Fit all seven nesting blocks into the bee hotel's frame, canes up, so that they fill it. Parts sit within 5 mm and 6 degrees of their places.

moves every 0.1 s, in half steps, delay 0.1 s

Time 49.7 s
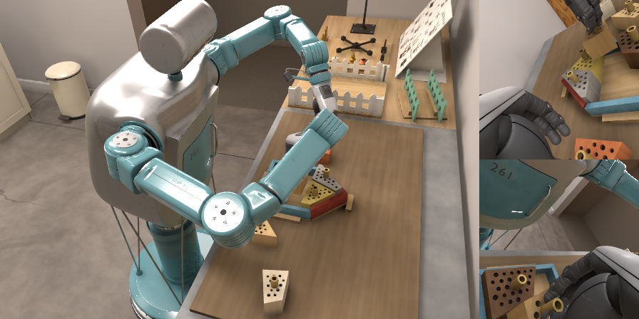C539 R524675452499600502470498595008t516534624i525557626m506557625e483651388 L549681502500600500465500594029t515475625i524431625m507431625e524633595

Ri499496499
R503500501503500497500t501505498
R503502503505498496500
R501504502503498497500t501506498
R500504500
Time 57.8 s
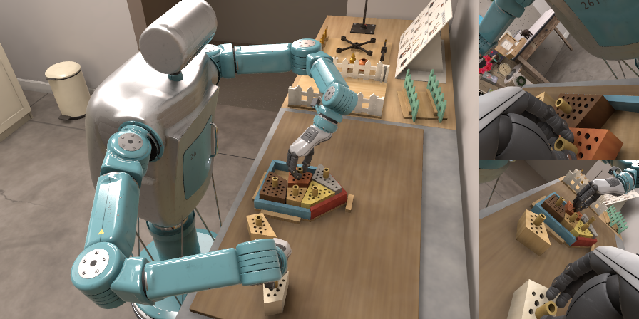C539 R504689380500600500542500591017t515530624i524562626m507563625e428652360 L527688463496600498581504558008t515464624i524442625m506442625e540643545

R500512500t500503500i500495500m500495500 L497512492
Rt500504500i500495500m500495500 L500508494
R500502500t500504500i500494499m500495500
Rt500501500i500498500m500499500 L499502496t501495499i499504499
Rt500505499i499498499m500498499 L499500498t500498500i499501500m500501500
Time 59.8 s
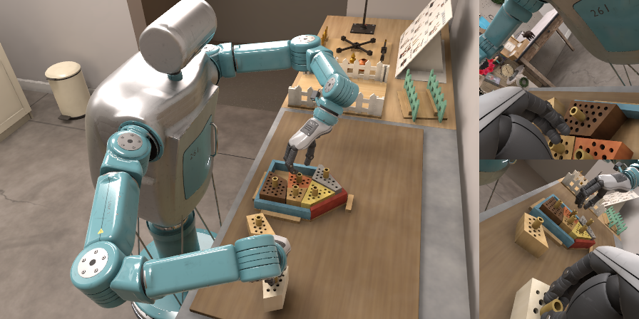C539 R504680380500600500542500591008t515533624i524556626m506557625e429650360 L527680462497600498581504558032t515477624i524430625m507430625e540638543

R500468500
R500488500
hold
hold
R506494523500514500500 L507494525500484500500
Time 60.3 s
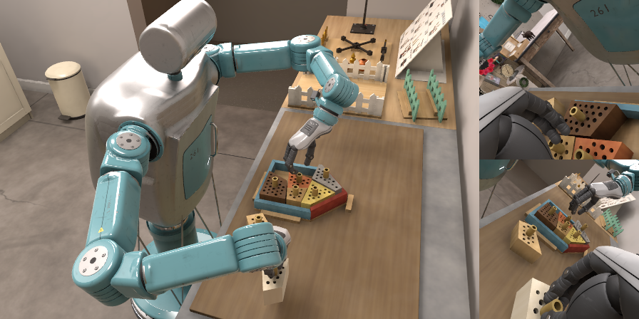C539 R504678380500600500542500591008t515533624i524556626m506557625e429649360 L527680462497600498581504558032t515477624i524430625m507430625e540638543

R514490550500528500500 L514490552500468500500
R521482575500542500500e487488498 L521484582499454498500
R523480589502552499500 L526480597501444497500
R526478597502556499500 L527478605502438499500e463480641
R527478601502556499500 L528480607500436500500e450480633
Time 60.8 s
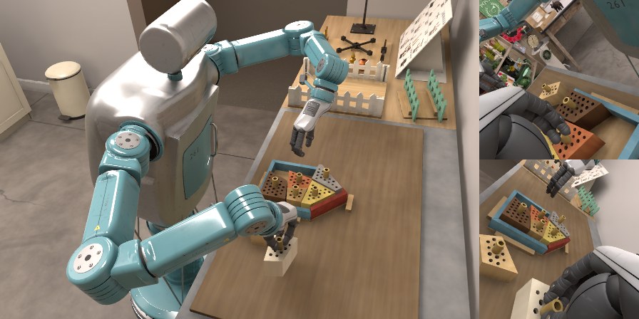C539 R510673402500600500576500565008t515533624i524556626m506557625e429647360 L533675485499600497544503590032t515477624i524430625m507430625e536635573

R527478601502556499500 L529480606503436501500e439486626
R526478601503558501500 L529480604503438501500e433498611
R526478601503558501500 L527480605503438501500e427504600
R527480601502558499500 L528480607503436501500e422510591
R527486599502558499500 L529480606503436501500e422512579
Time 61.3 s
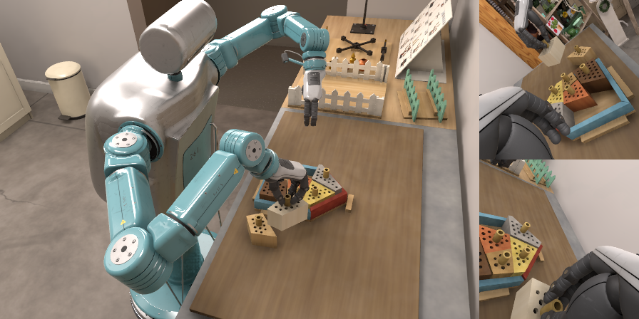C539 R517668428501600500598499518008t515533624i524556626m506557625e451644364 L541670514500600498487502599032t515477624i524430625m507430625e517634602

R527494599502558499500 L528480603502440499500
R527498599502558499500 L522484586502450499500
R527500601502558499500e617450601 L517488564503462501500
R527500601501558497500e599424616 L510492535503478501500
R527500599499558498500e579410627 L504496511
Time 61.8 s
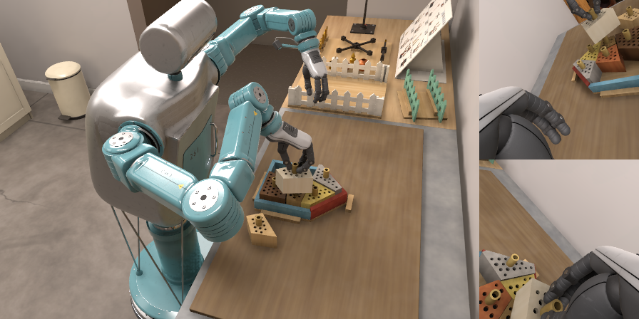C539 R524667455502600501594498466008t515533624i524556626m506557625e482631388 L545666531500600499454500589032t515477624i524430625m507430625e503638614

R527500599500556500500e561410640 L501500502
R526500597502554499500e542420640
R521500584501546497500e523442623
R516506562501536497500e513466595
R510522533501520497500e509492554
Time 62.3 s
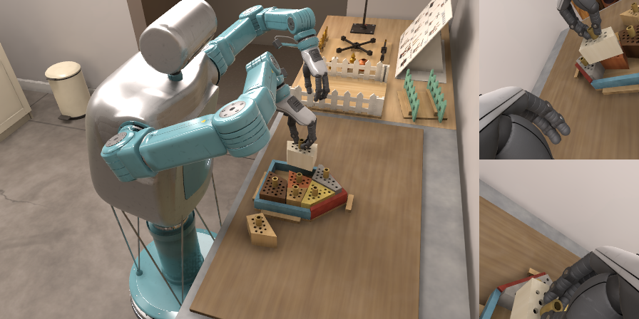C539 R530668475503600500574498432008t515533624i524556626m506557625e492614421 L545666531500600500454500589032t515477624i524430625m507430625e503638614

R501534510e509512520
R500526500e504510501
Re501504497
hold
hold
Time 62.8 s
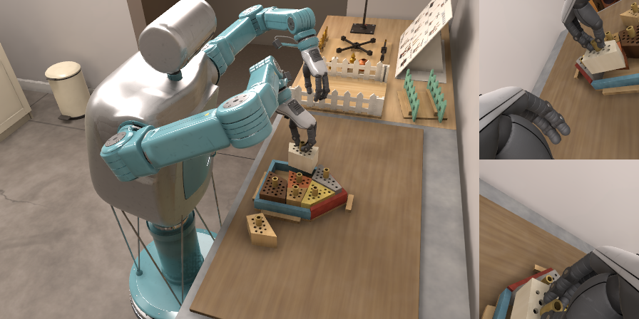C539 R530673476504600500572497430008t515533624i524556626m506557625e493615423 L545667531500600500454500589032t515477624i524430625m507430625e503638614

R498500501
R499504503
R499510503
R501516502
R500518500
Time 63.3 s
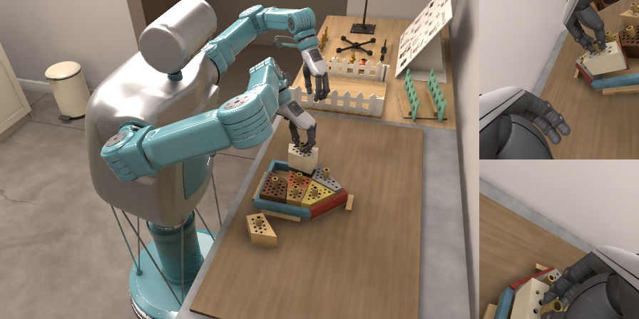C539 R530675476504600500572497431008t515533624i524556626m506557625e494616424 L546666531500600500454500589032t515477624i524430625m507430625e503638614

R499516498
R501510496
R502504493
R503500490
R503500490
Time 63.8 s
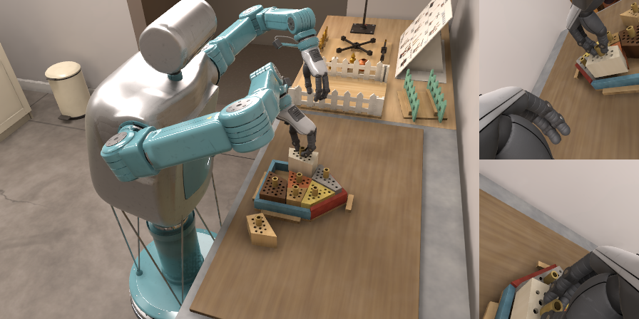C539 R530678475504600500572498431008t515533624i524556626m506557625e494618423 L545666531500600500454500589032t515477624i524430625m507430625e503638614

R502508495
R500514500
R500518500
R500518500e507520502
R500512500
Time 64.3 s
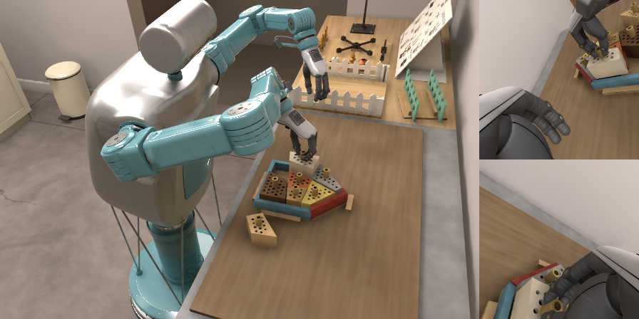C539 R531681474504600500572498430008t515533624i524556626m506557625e495621422 L545666531500600500454500589032t515477624i524430625m507430625e503638614

hold
hold
hold
R500516500499502498500
R501528502e508526506
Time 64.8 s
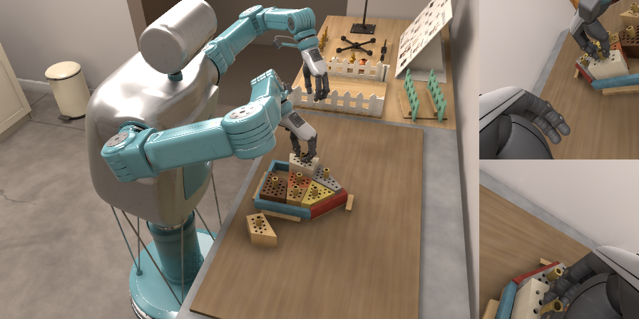C539 R531684475504600500571497430008t515533624i524556626m506557625e495622422 L545666531500600500454500589032t515477624i524430625m507430625e503638614

R499528503e510534503
R501520502e508532497
R501512502
R501508502
hold
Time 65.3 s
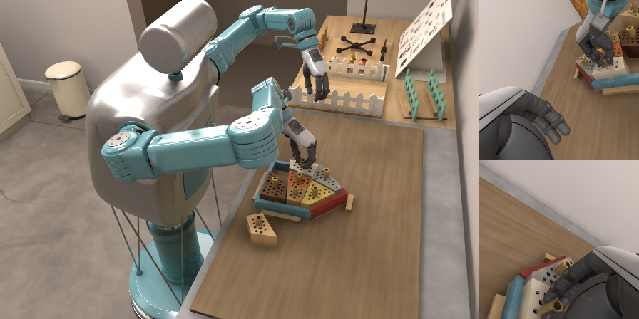C539 R531688475504600500571497430008t515533624i524556626m506557625e497628422 L546666531500600500454500589032t515477624i524430625m507430625e503638614

R502502499
R502500499
hold
Rt500508498i499494498
hold
Rt500506498i499496498m500498499
Rt500502500i499499500m500499500
R500498500500498500500t500499500i500501500m500501500
Rt500499500i500502500m500502500
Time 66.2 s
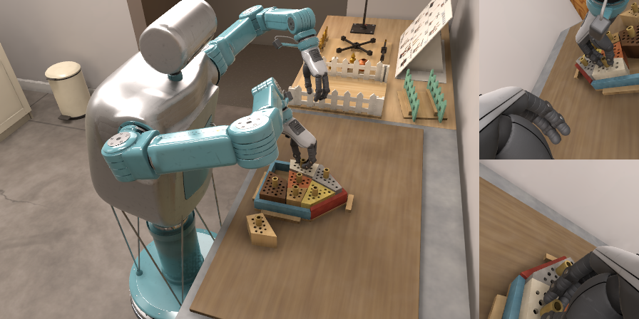C539 R531688475504600500572497430010t515532625i524557626m506558626e497628422 L545666531500600500454500589032t515477624i524430625m507430625e503638614

Rt500498500i500502500m500502500
Rt500498500i500503500m500503500
R500498500t500495500i500507500m500506500
R500488500t500490500i500512500m500511500
R500476500t500493500
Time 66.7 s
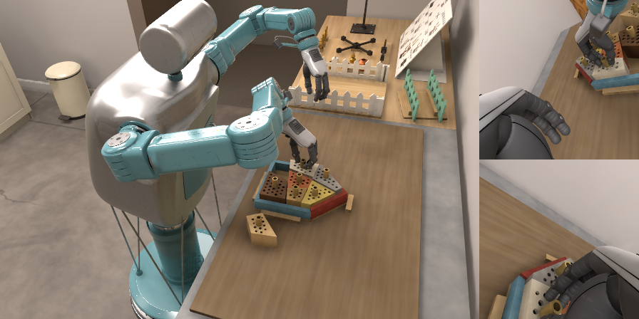C539 R531687475504600500572497431023t515527625i524564626m506565626e497628422 L546666531500600500454500589032t515477624i524430625m507430625e503638614

R500464500
R499460498500498500500t500502499i500500499m500499499
R492470488500486500500m500499499e486466478
R482484473500474500500m500499500e477460453
R472492457501460502500e469472424
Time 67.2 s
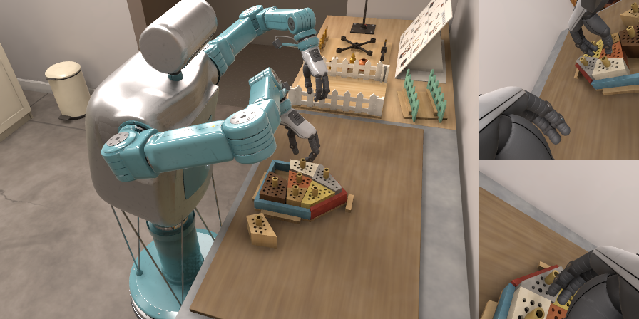C539 R529679472505600500578496438028t515525624i524568625m506569625e494620417 L546666531500600500454500589032t515477624i524430625m507430625e503638614

R464494447499448503500e459484404
R462494441499442503500e450502388
R460496442499442503500e442518385
R460498442501442502500
R461500444501442502500
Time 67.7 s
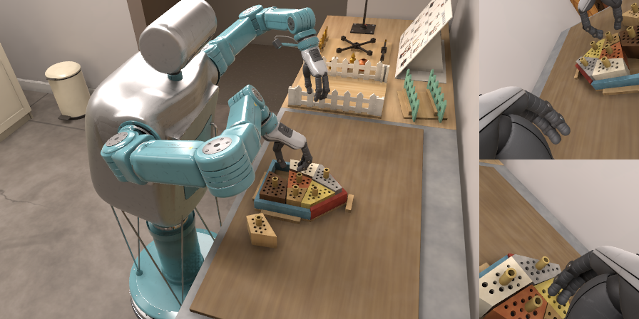C539 R519678458503600501599497484028t515525624i524568625m506569625e480622389 L545666531500600500454500589032t515477624i524430625m507430625e503638614

R463498443499442503500
R462498441499442503500
R460500442499442503500
R460502442498442501500
R463504443498442501500
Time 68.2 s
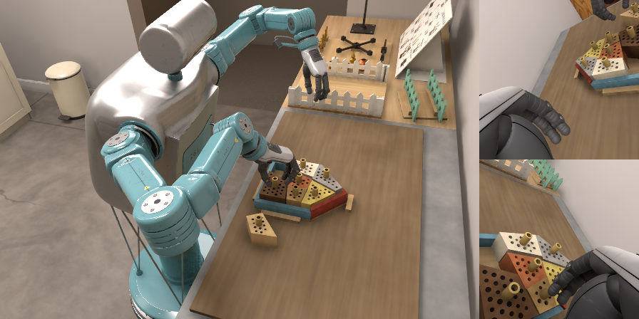C539 R508678441501600501591499542028t515525624i524568625m506569625e453630367 L545666531500600500454500589032t515477624i524430625m507430625e503638614

R462504441498442501500
R462504441498442501500
R463504443498444501500
R471504453500452500500
R477506466500462500500
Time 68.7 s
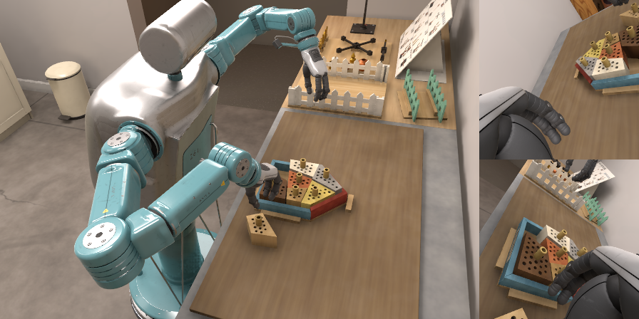C539 R498679427500600501562499579028t515525624i524568625m506569625e432637360 L545666531500600500454500589032t515477624i524430625m507430625e503638614

R487510481498478501500
R495510493
hold
R500502500
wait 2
R498522501e498498501
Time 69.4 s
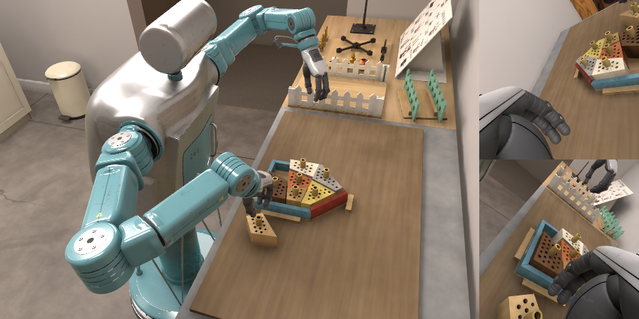C539 R497680425500600500557500582028t515525624i524568625m506569625e430639360 L545666531500600500454500589032t515477624i524430625m507430625e503638614

R498542501t501503500i500499500m500498499
R500544500t500500501m500497500
R500536500t500503500i500496500m500495500
R500528500t500504500m500496500
R500520500t500505500i500496500m500495500
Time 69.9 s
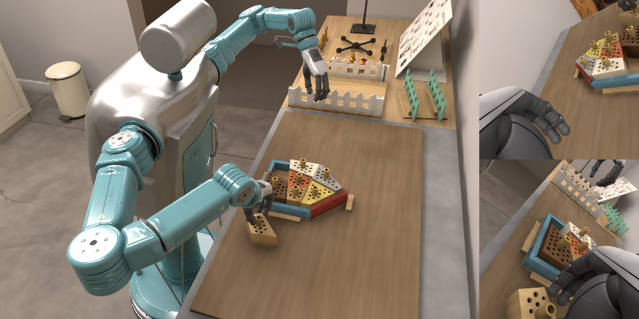C539 R497690425500600500557500582022t515528624i524565625m506565625e429641360 L545666531500600500454500589032t515477624i524430625m507430625e503638614

R500512500t500504500i500496500m500495500
R500506500t500504500i500496500m500495500
Rt500504500i500496500m500495500
Rt500504500i500496500m500495500
Rt500502500i500496500m500499500
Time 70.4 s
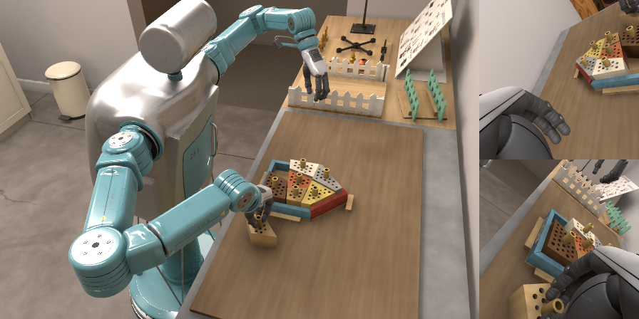C539 R497692425500600500557500582011t515533624i524560625m506559626e429641360 L545666531500600500454500589032t515477624i524430625m507430625e503638614

Rt500499500i500496500
Ri500495500m500501499
Rt500505499i499499500m500496499
Rt500509498i499499499m500495499
Rt501507498i499501499m500497499
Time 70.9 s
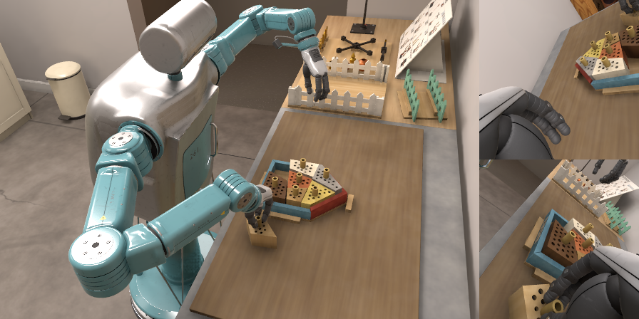C539 R497692425500600500557500582009t515533625i524557626m506558625e429641360 L545666531500600500454500589032t515477624i524430625m507430625e503638614

Ri500499499m500497499
Rt500506498
Ri499497499m500496498
Ri499497499
R500494500t500507498
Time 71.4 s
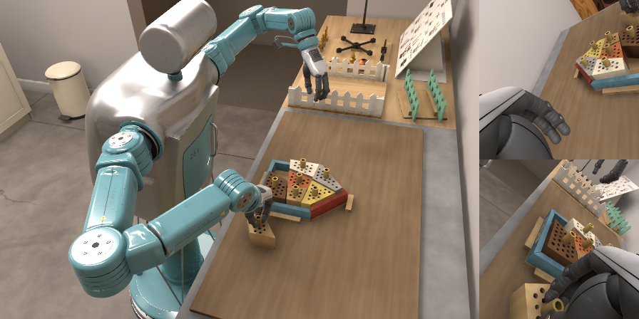C539 R497692425500600500557500582008t516534624i524558625m507557625e429641360 L545666531500600500454500589032t515477624i524430625m507430625e503638614

R500486500
R500470500
R500458500
R501448502m499496498
R501450502t500508498m499495498
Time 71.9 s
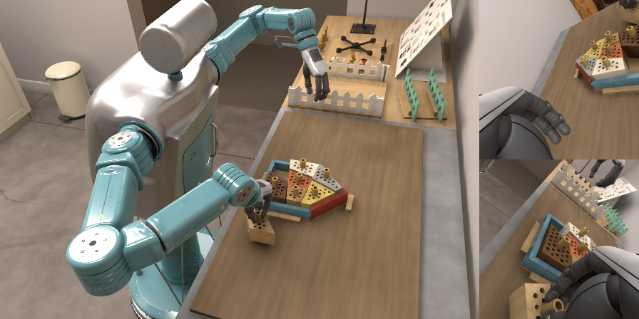C539 R497683425500600500557500582008t516534624i524558625m506557625e429639360 L545666531500600500454500589032t515477624i524430625m507430625e503638614

R500468500t500509498
hold
Rt499508498
R500500500
R501498504
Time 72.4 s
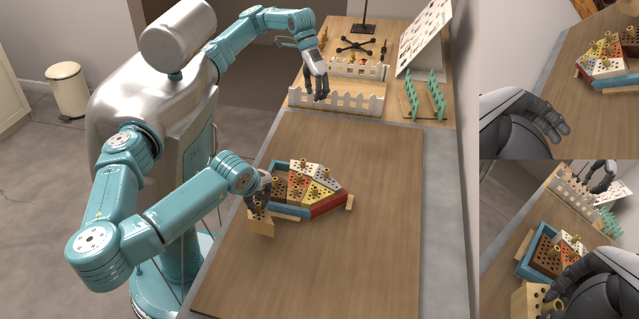C539 R497679425500600500557500582008t516535624i524558625m506557625e430638360 L545666531500600500454500589032t515477624i524430625m507430625e503638614

R507484519500504500500
R512468538500508500500
R519454559499512498500e553462511
R524448574499516498500e568450518
R525464582500518500500e580454527
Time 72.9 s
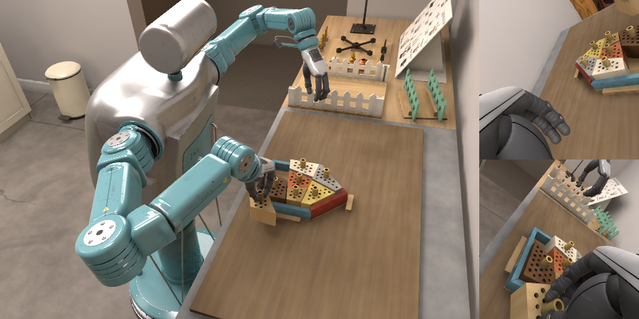C539 R501671437501600499564500577008t515535624i524558625m506557625e441631363 L545666531500600500454500589032t515477624i524430625m507430625e503638614

R525486582502518499500e580460535
R525498582501520497500
R525500582501520497500
R525500582500518500500
R526500580500518500500
